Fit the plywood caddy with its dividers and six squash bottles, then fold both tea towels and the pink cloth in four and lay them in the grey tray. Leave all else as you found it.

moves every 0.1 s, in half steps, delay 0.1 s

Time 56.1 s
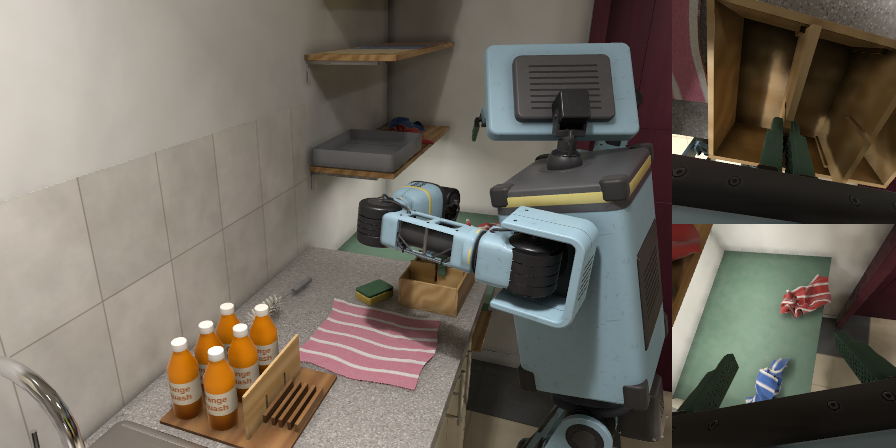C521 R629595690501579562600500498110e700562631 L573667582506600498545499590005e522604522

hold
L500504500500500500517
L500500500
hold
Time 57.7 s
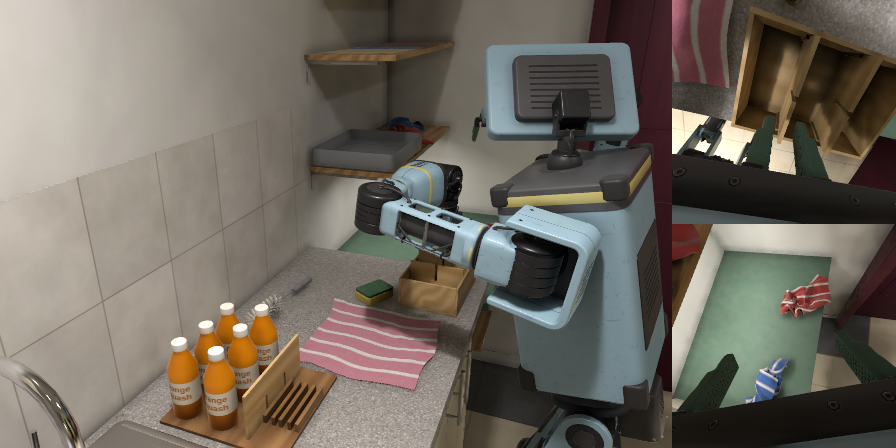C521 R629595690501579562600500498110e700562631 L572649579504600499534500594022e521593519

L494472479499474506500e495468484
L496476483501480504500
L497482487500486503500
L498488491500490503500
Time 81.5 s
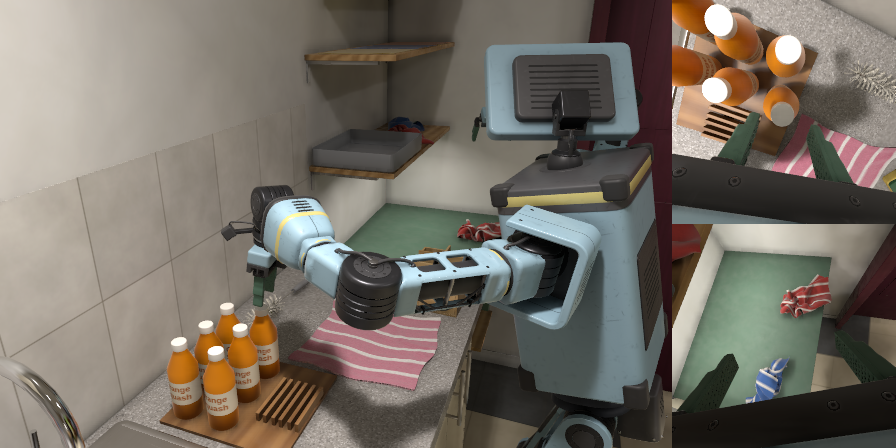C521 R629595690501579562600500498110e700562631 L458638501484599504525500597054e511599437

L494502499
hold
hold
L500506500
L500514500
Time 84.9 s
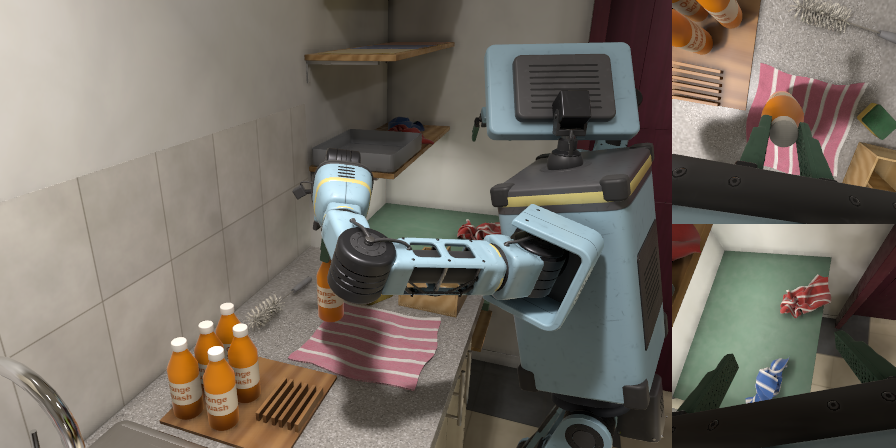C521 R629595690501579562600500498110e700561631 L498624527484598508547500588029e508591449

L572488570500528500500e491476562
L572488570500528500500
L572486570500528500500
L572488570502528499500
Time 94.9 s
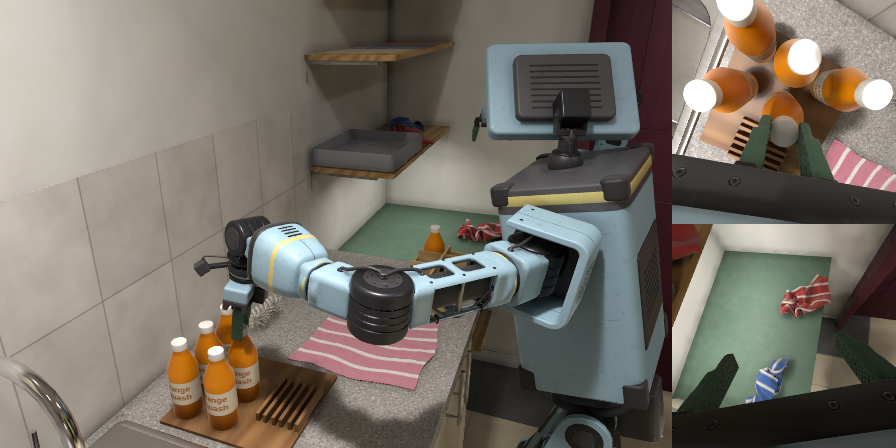C521 R629595690501579562600500498110e700561631 L449647482483599503517500599029e515601428

hold
L501482502
L508464504
L526448513
L549442519
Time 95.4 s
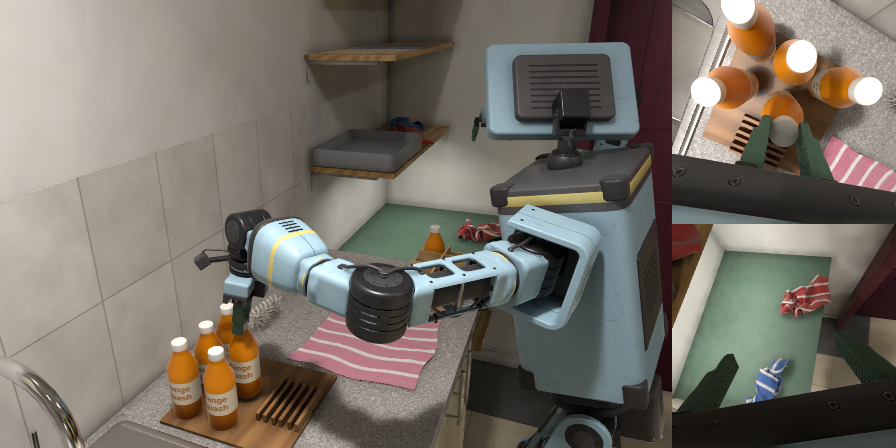C521 R629595690501579562600500498110e700561631 L451641483483599502517501599029e516600428

L566442527
L575448532
L579454536
L578458539502502499500
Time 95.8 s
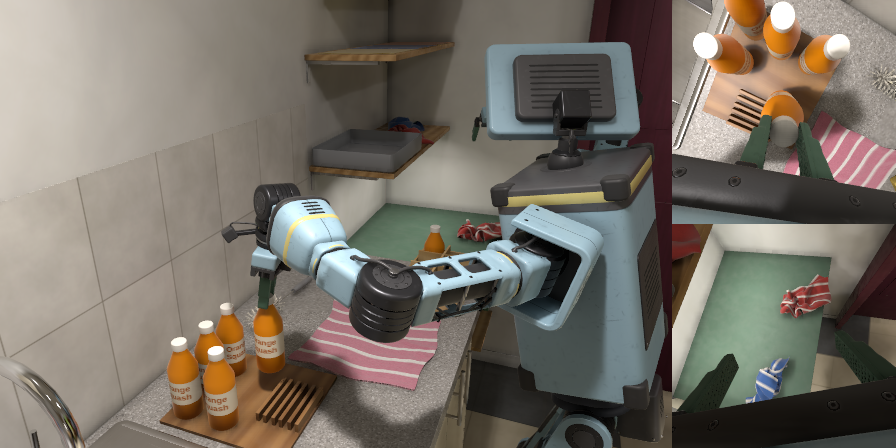C521 R629595690501579562600500498110e700561631 L467630489483598502517501599029e517597425

L579468546502512499500
L578478555500522500500e496486508
L576486562500526500500e491484518
L576490565500526500500e488486523
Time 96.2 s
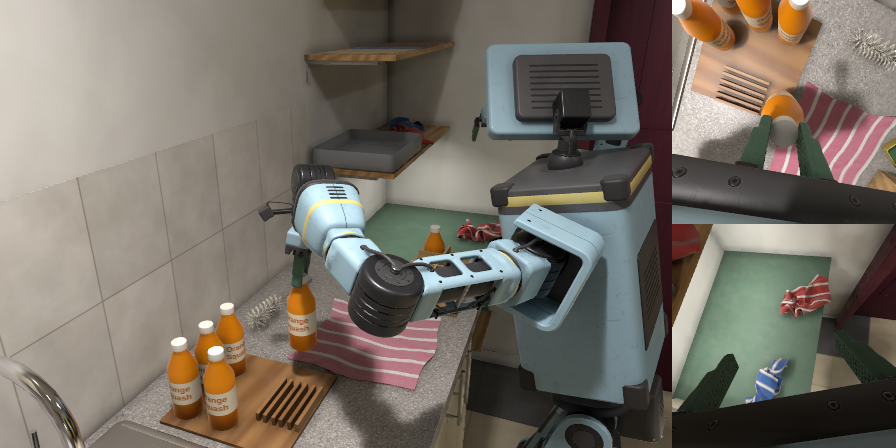C521 R629595690501579562600500498110e700561631 L483625500483598505529500596029e517595427

L576490565500526500500e484486531
L576488565500526500500e482486535
L576490565502526499500e483480540
L575490563502526499500
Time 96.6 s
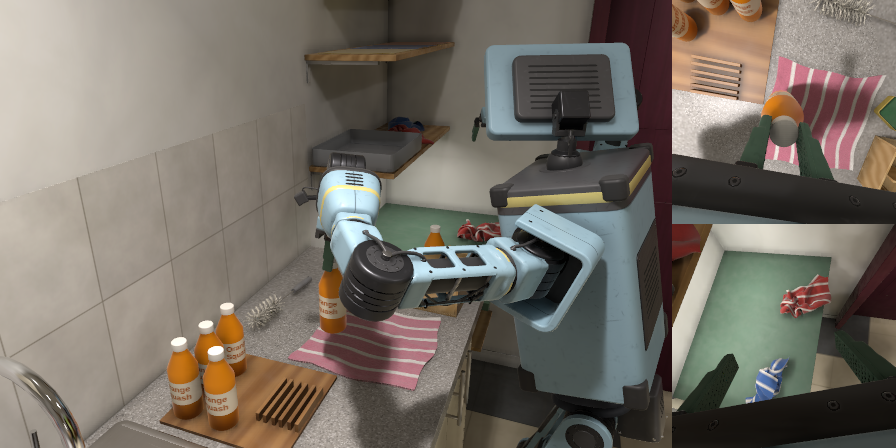C521 R629595690501579562600500498110e700562631 L500623513485598508547500588029e513592435

L576490562500526500500
L577490563500524500500
L576490565500524500500
L575490563500526500500
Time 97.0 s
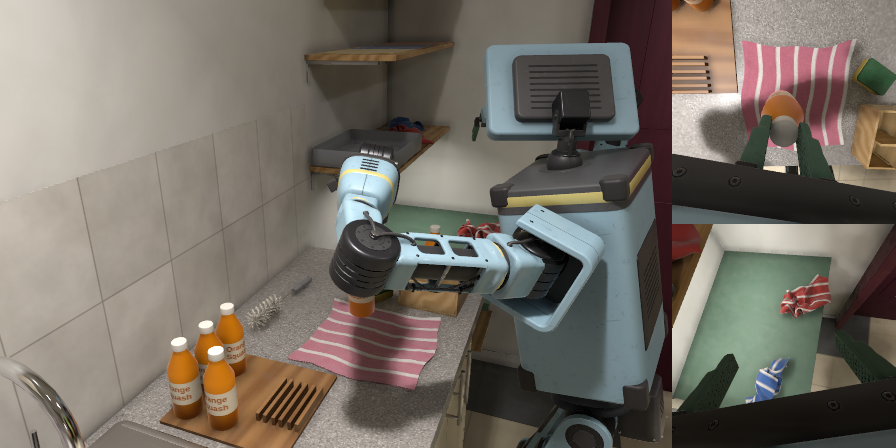C521 R629595690501579562600500498110e700562631 L516622526486598511563500578029e509587447

L575490560500526500500e490472570
L575490560500526500500e494470575
L576488562500526500500e496472578
L576490562500526500500e500476582
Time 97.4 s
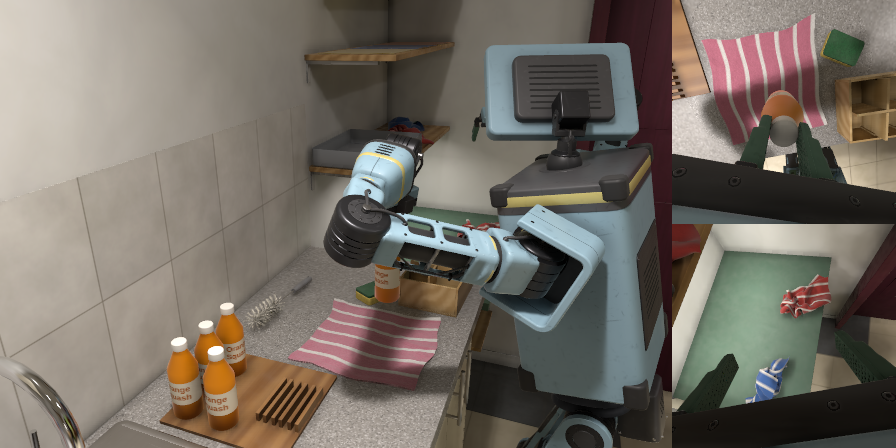C521 R629595690501579562600500498110e700562631 L533620539489599513577500564029e508582463

L575490563500526500500e505476586
L575490563500524500500e510478588
L576488562502524499500e515478585
L576490562502526499500e520480584
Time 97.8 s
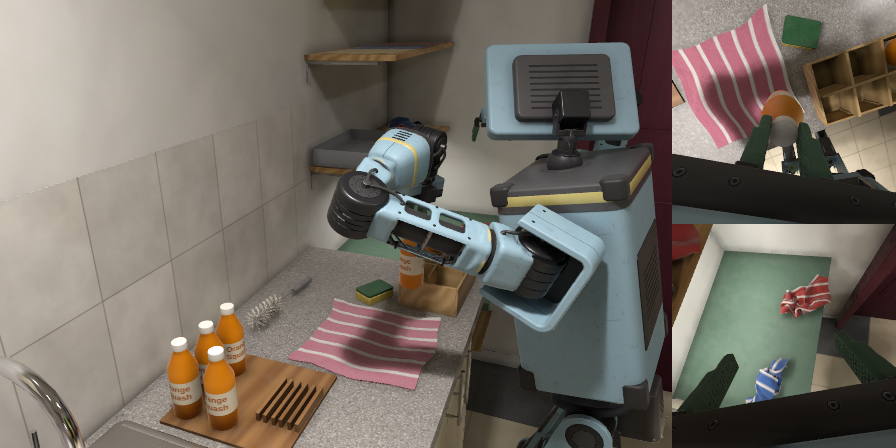C521 R629595690501579562600500498110e700562632 L549618553492599515587500549029e510577482

L576490562501526502500e527480587
L575490560501524502500e531484586
L571490566500524500500e537484583
L567494569500520500500e541488582
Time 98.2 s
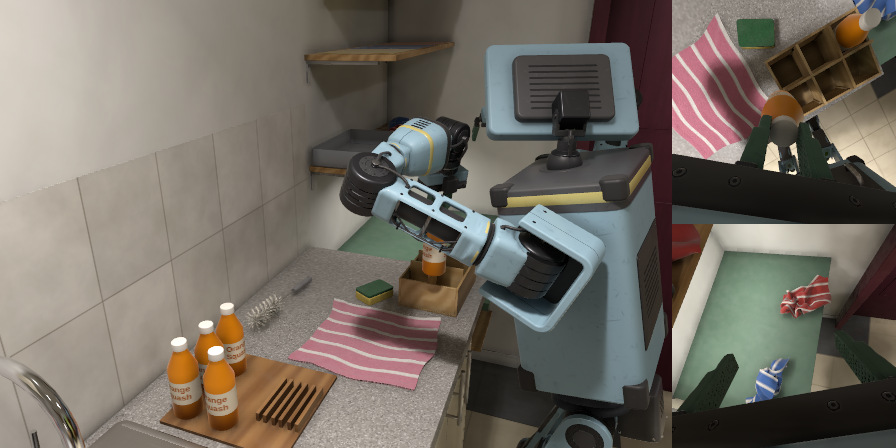C521 R629595690501579562600500498110e700562631 L566617566494599516595500532029e517573501

L558496577e546492581
L549498582e549494576
L544500586500502500500e552498574
L544498586e557498570
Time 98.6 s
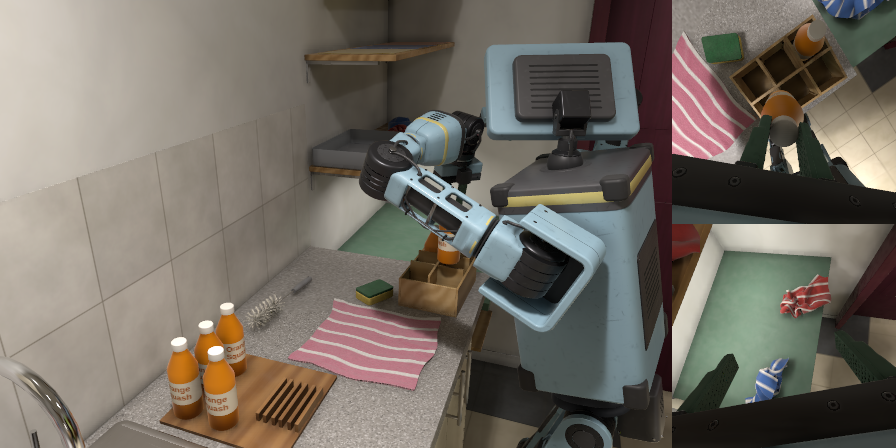C521 R629595690501579562600500498110e700561631 L577616583495599516596500527029e528572518

L544500586e560502567
L543498584e565498561
L535502575
L527502558
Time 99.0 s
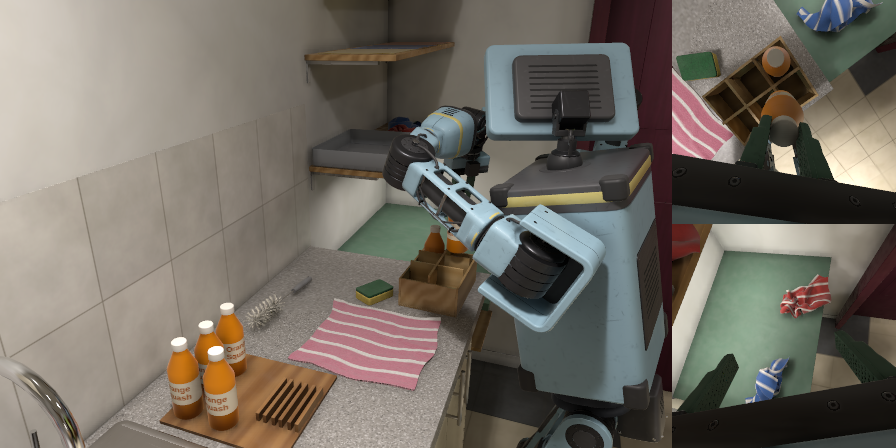C521 R629595690501579562600500498110e700561631 L587617601495599516596501526029e541572532

L514502530
hold
L497496500
hold
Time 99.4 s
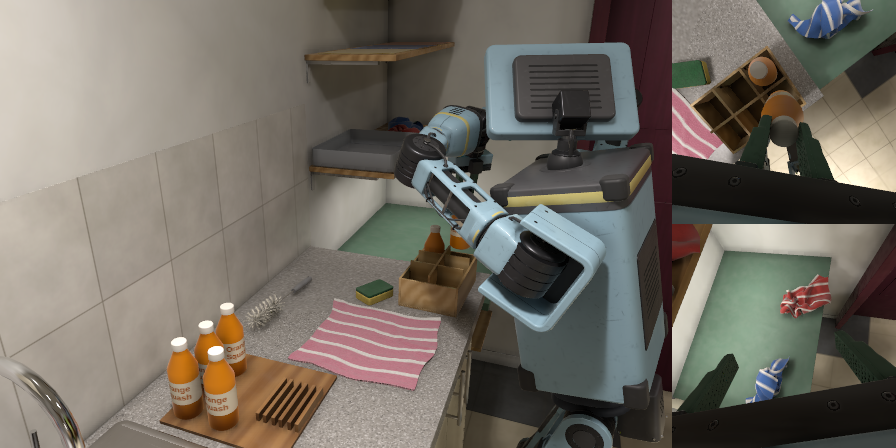C521 R629595690501579562600500498110e700562631 L589618605495599516596500527029e545573534

hold
hold
L499504498
L499510498
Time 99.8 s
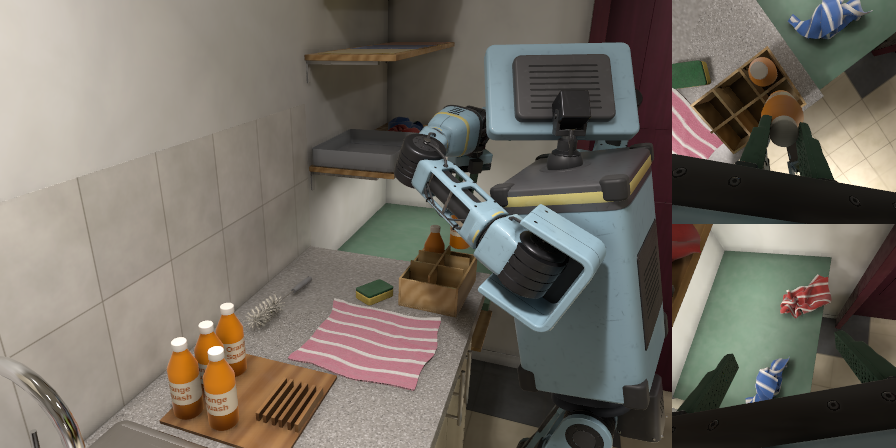C521 R629595690501579562600500498110e700562631 L589618605495599516596500527029e545573534

L500516500
L500520500
L502530499
L500540500
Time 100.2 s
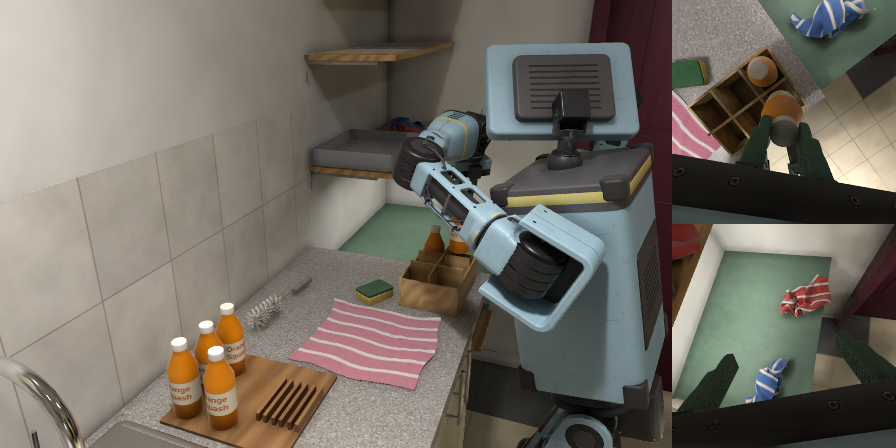C521 R629595690501579562600500498110e700562631 L589623605495599516596500527029e544576535

L499552498
L499560498
L500560500
L500558500
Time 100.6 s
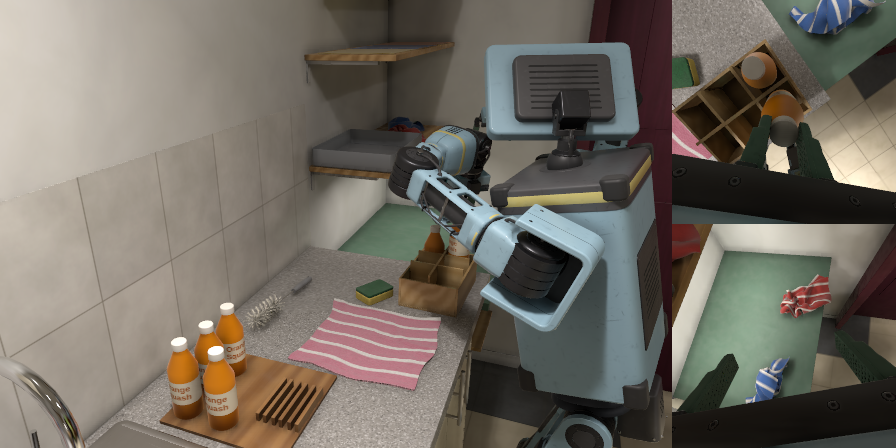C521 R629595690501579562600500498110e700562631 L589636605496598517596500527029e541582536

L502548499
L500536497
L499524498
L499516498
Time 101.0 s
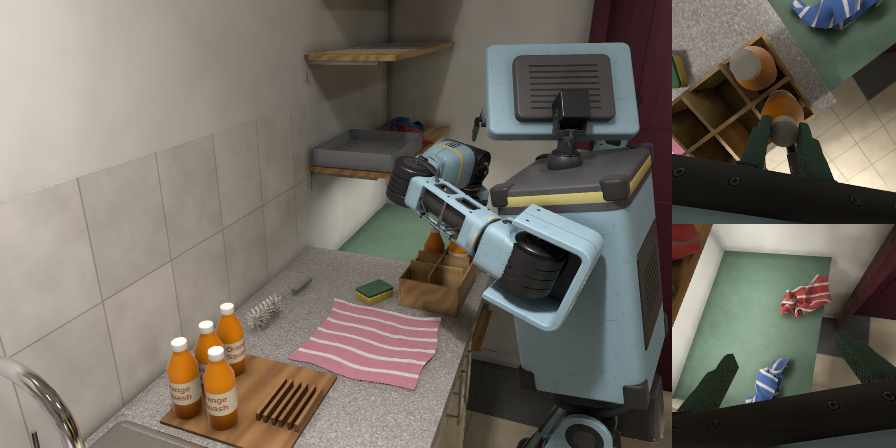C521 R629595690501579562600500498110e700562631 L589644605496598517596500527029e540586537

hold
hold
hold
L500500500
L500502500
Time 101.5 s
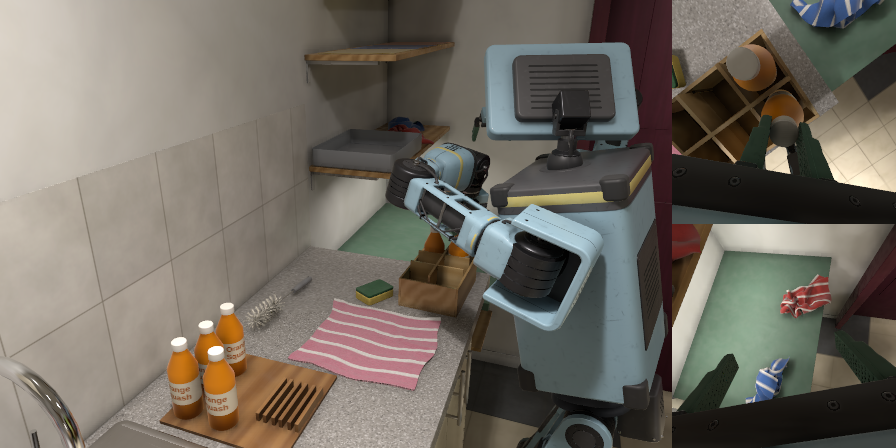C521 R629595690501579562600500498110e700562631 L589646605496598517596500527029e540587537

L501504502
L501504502
L501506502
L501504502
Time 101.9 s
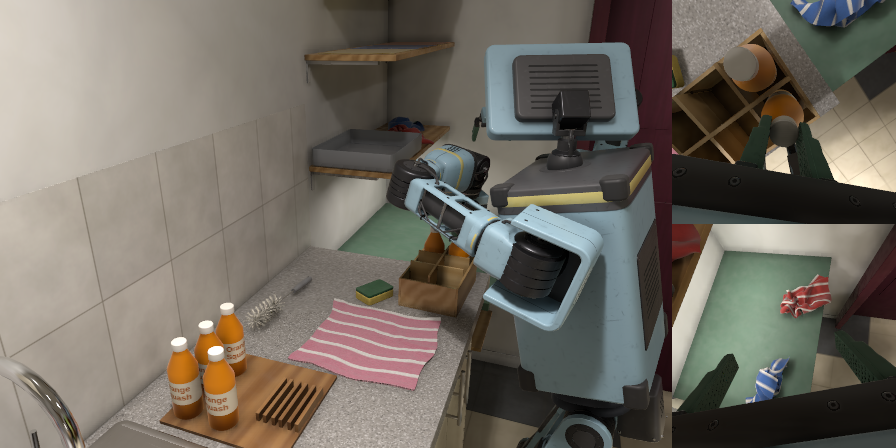C521 R629595690501579562600500498110e700562631 L589647605495599516596500527029e541587537

L501504502
L501502502
hold
hold
L501504502500500500517
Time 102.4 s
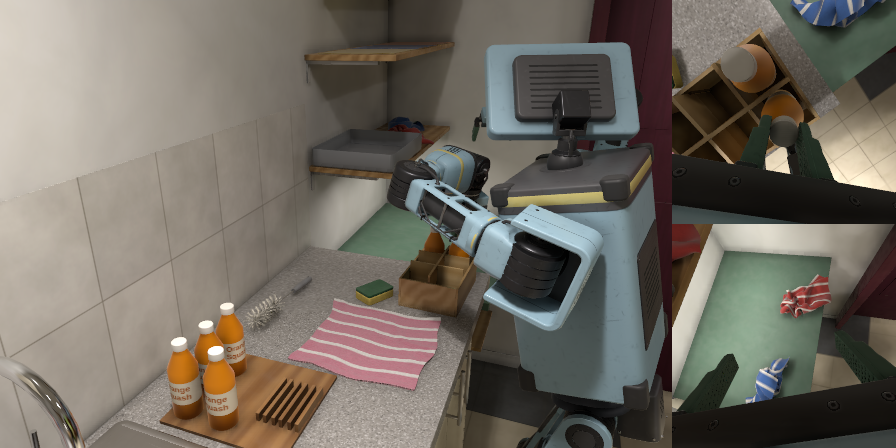C521 R629595690501579562600500498110e700562631 L589648605495599516596500527029e541588538

hold
hold
hold
hold
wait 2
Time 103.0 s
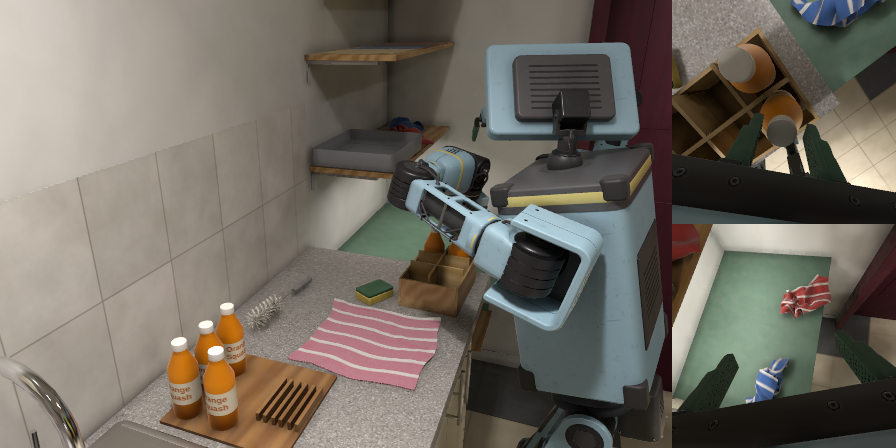C521 R629595690501579562600500498110e700562631 L589648606495599516596500527046e541588538

hold
L500480500
L497460497500500500503
L489444486
L478442469
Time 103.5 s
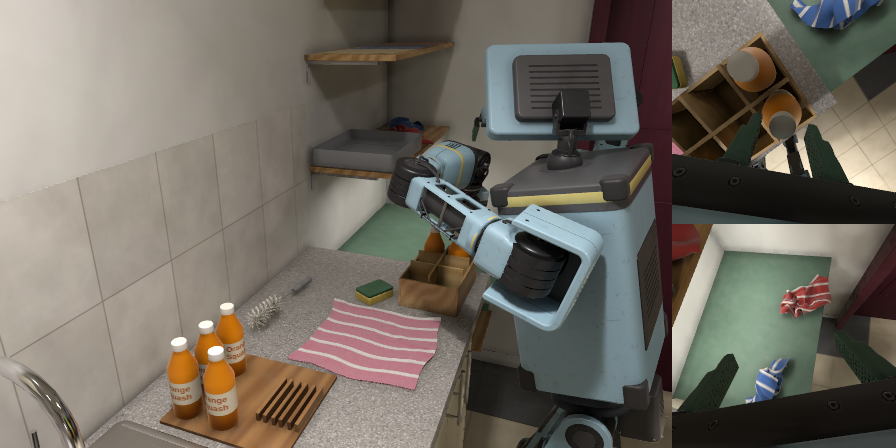C521 R629595690501579562600500498110e700562631 L588641604495599516596500527049e541584536

L461448449
L449460434500498500500
L439476428500492500500
L435488427500484500500e441486427
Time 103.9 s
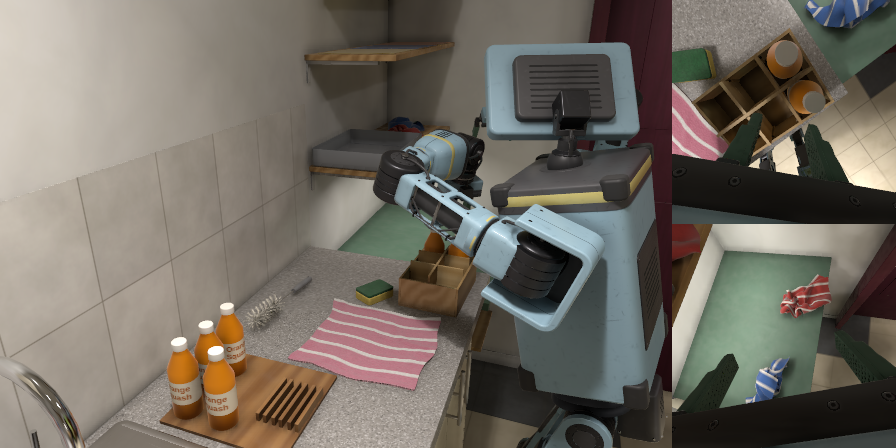C521 R629595690501579562600500498110e700562631 L578632592495598517596500529049e529579524

L433496428499480498500e445488423
L433498428499478498500
L431500428500478500500
L431502428498480501500
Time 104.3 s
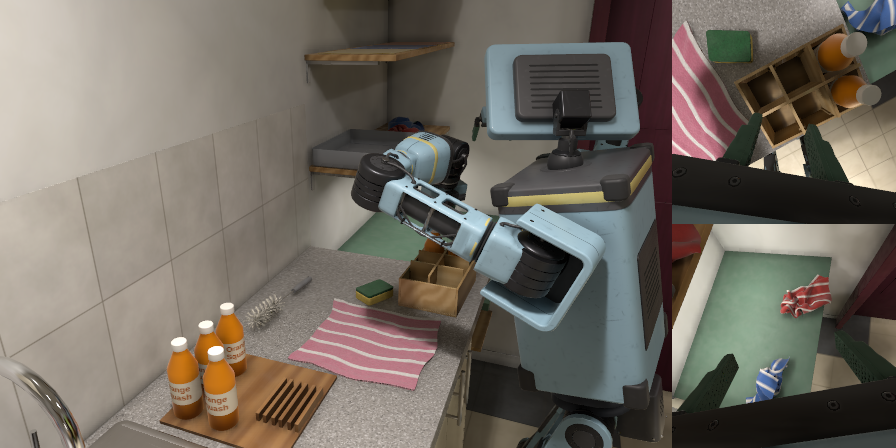C521 R629595690501579562600500498110e700561631 L563631576492598516590500544049e518578507

L431500428497480500500
L433500428497478500500
L433500428500478500500
L432500429500480500500e478504407
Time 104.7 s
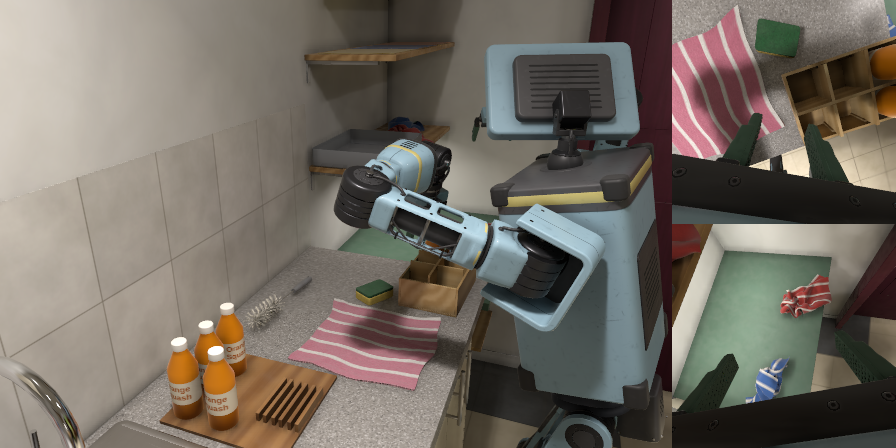C521 R629595690501579562600500498110e700561631 L548631561490598515582500557049e510580489

L431498428500480500500
L433498428498480501500
L433500428497480500500
L433500428499480498503
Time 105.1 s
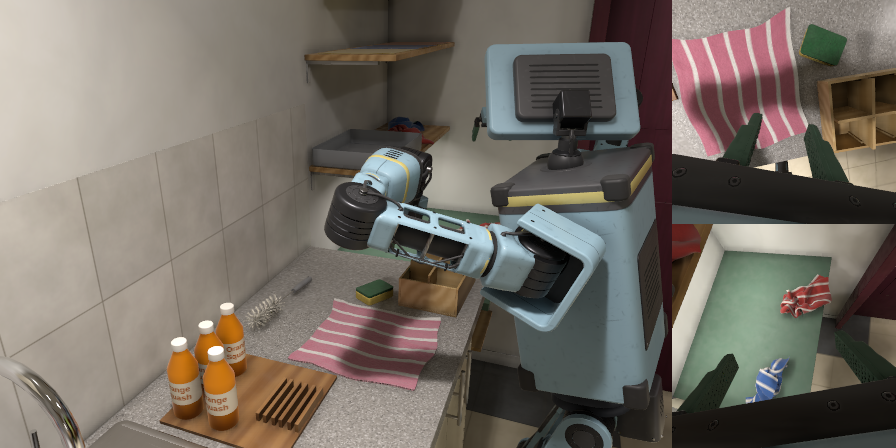C521 R629595690501579562600500498110e700561631 L533631546488598513573500569049e507583468

L432500429500478500500e505514411
L431500428498478501500e510512414
L433498428498480501500
L433498428500480500500
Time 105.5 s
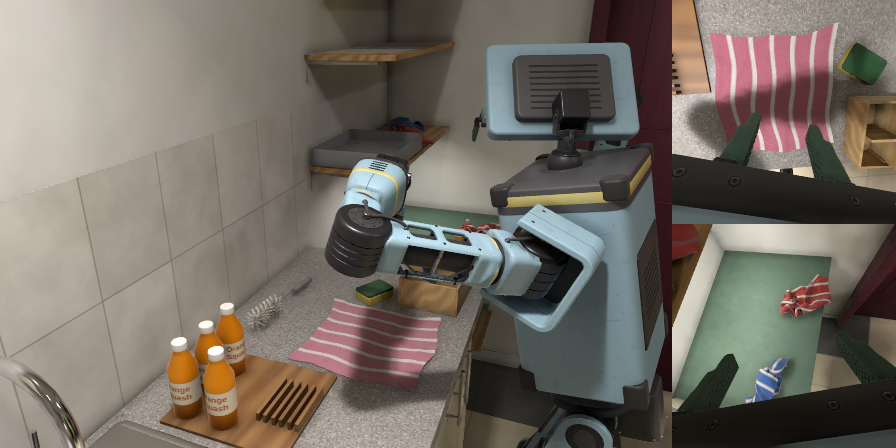C521 R629595690501579562600500498110e701562631 L518631530486598511561500579052e509586449

L432500426500478500500
L432500426500478500500
L432498429498480501500
L432500429498480501500e525512446
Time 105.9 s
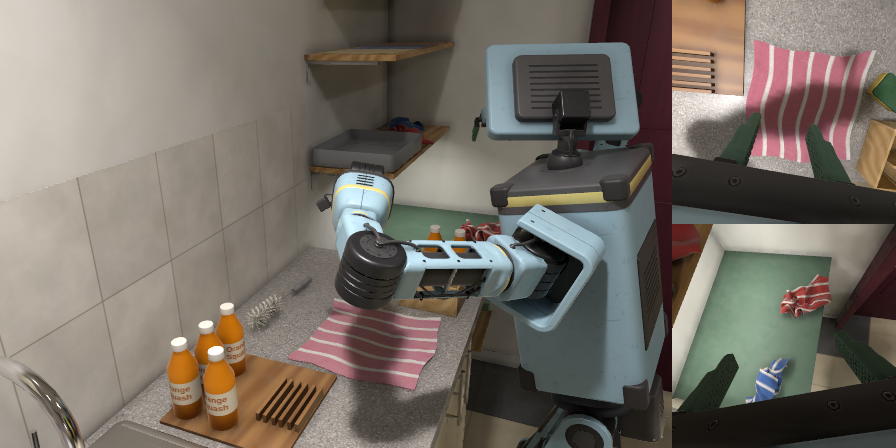C521 R629595690501579562600500498110e700562631 L503631515485598508548500588052e513592434

L433500428500478500500
L433498428500478500500
L433500428498480501500
L433500428498480501503
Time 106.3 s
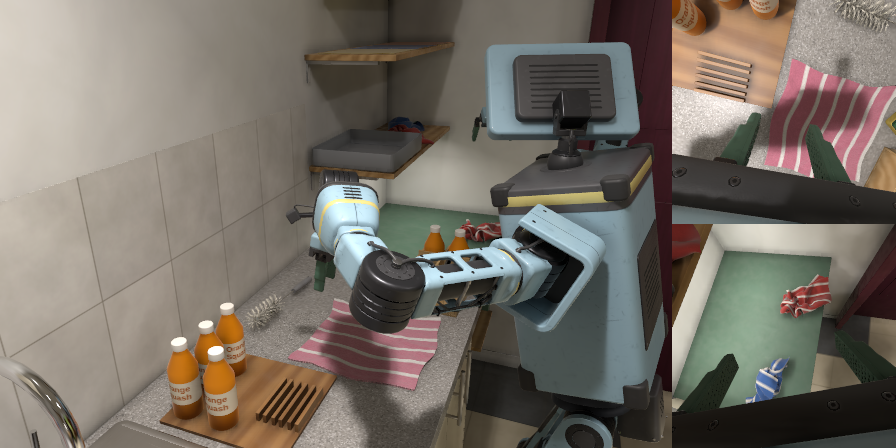C521 R629595690501579562600500498110e700561631 L488631500484599506534500594052e519595424

L433500428500480500500
L433500428500480500500
L432500426498478501500
L433500428498478501500
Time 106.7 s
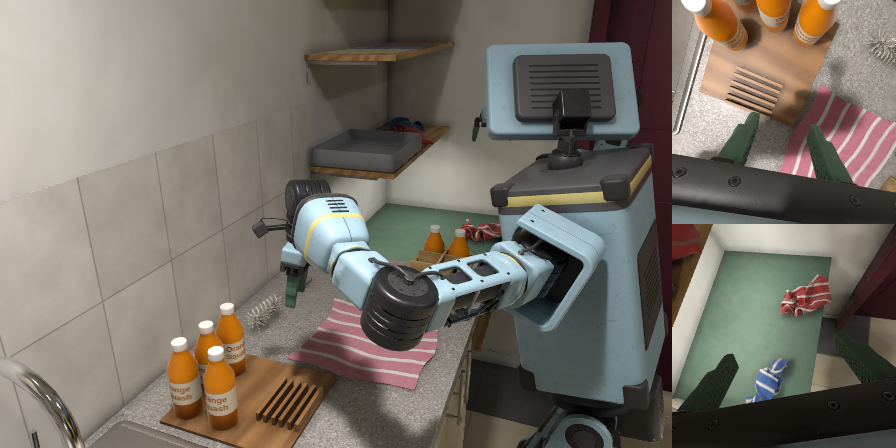C521 R629595690501579562600500498110e700561631 L474631484483599503519500598055e522598419

L432500429498478501500
L430502430500480500500
L427508438500486500500
L421518448498492501500e489492514
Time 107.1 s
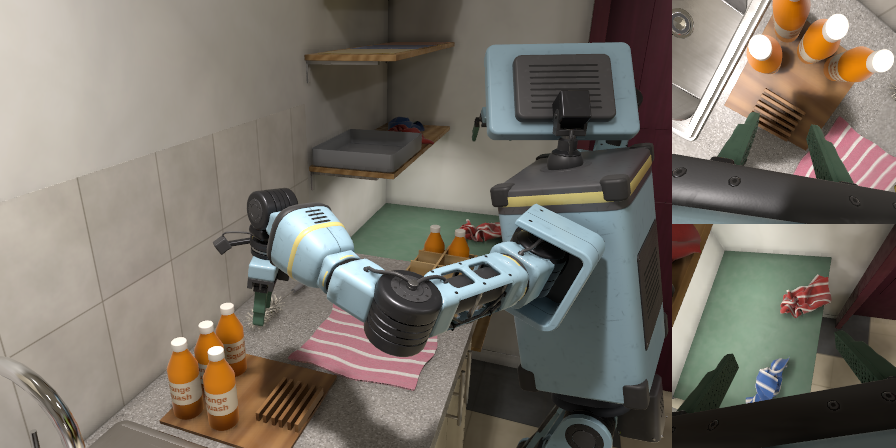C521 R629595690501579562600500498110e700561631 L458631469484599501505500600055e522599419

L419528458
L424536464
L444548479
L466556489
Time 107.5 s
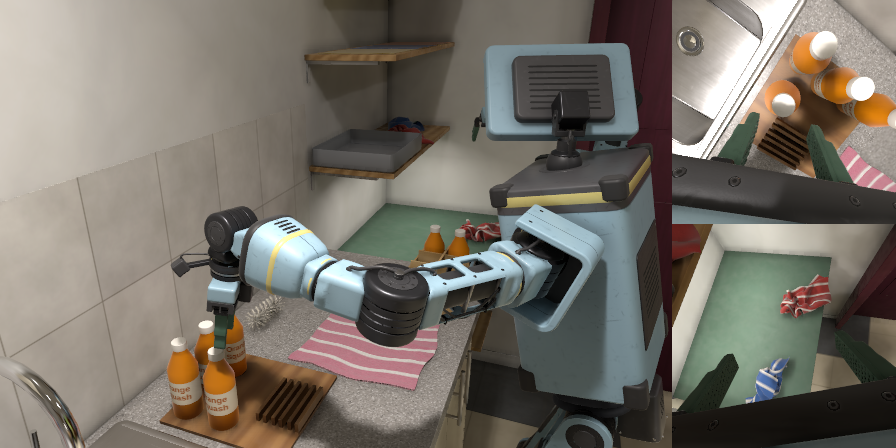C521 R629595690501579562600500498110e700562631 L443639462484599500503501600055e518598424

L482548497
L491534502
L497518503
hold
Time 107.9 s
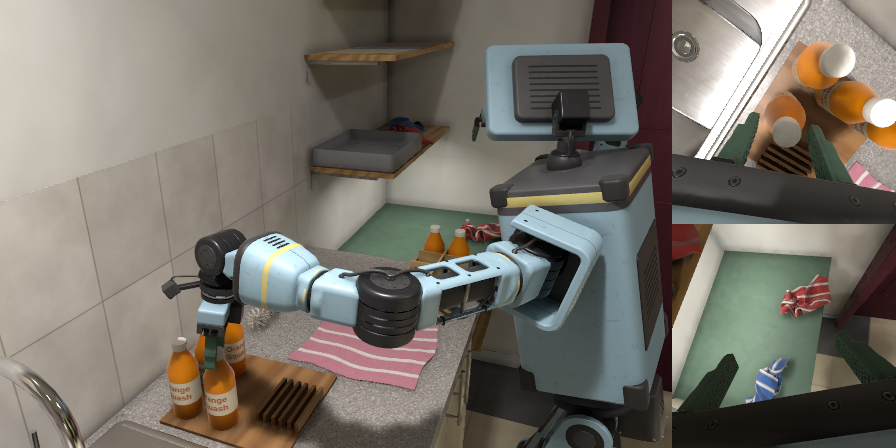C521 R629595690501579562600500498110e700562631 L440647462483599500504501600055e518600425

hold
hold
L500500500501500502460
L500500500501500502460
L500500500500500500460
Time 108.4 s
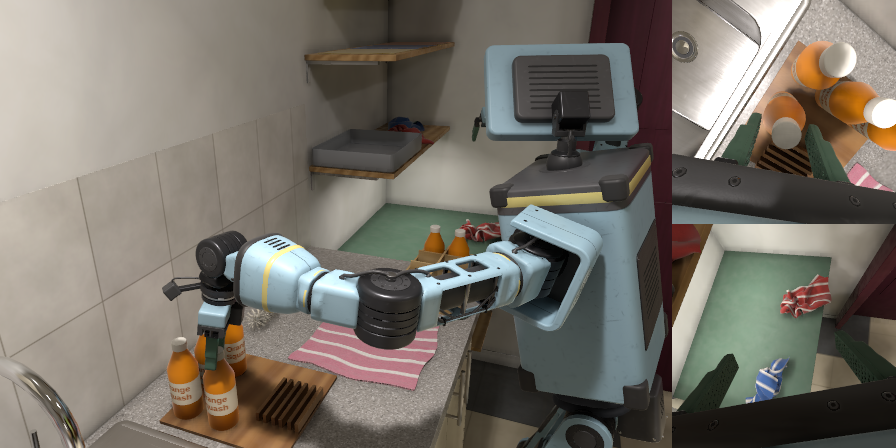C521 R629595690501579562600500498110e700562631 L440647462482598500504500600036e518600424

L500500500500500500464
L500500500
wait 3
L503482500
L508462504
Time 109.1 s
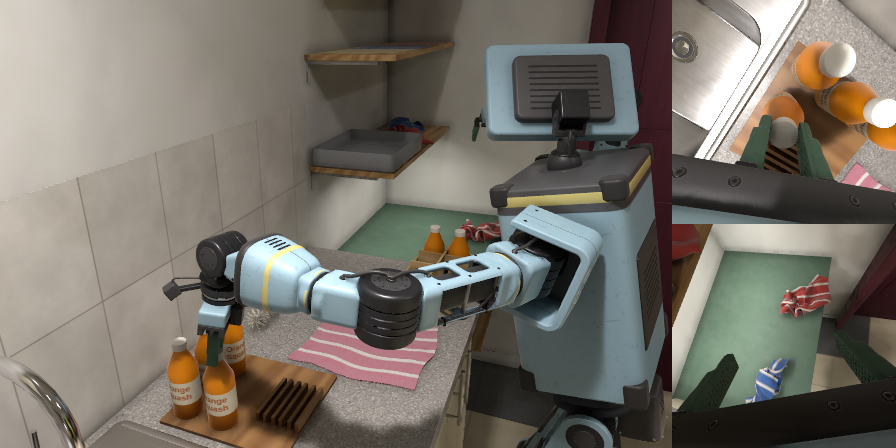C521 R629595690501579562600500498110e700562632 L441647462483598500504500600029e518600424

L529446513500500500500
L550442521
L568444527
L576446533
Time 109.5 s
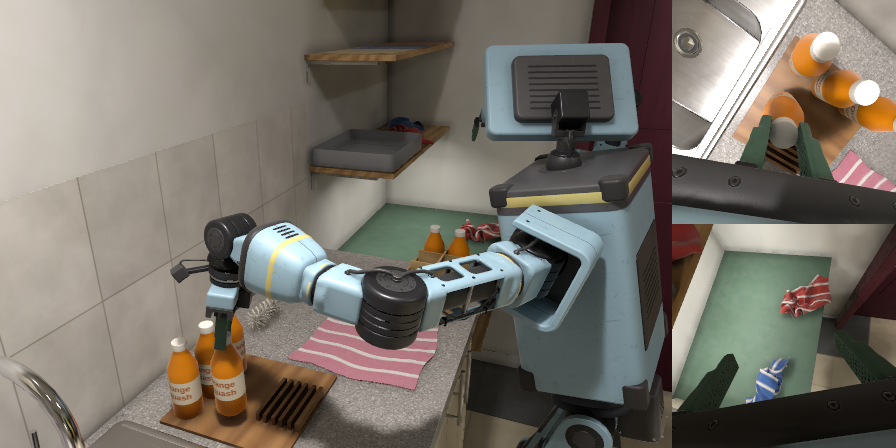C521 R629595690501579562600500498110e700562631 L448636464483598500503501600029e521599420

L580452538502502499500
L578458545502506499500
L575470557500516500500
L570480570500524500500e497488505
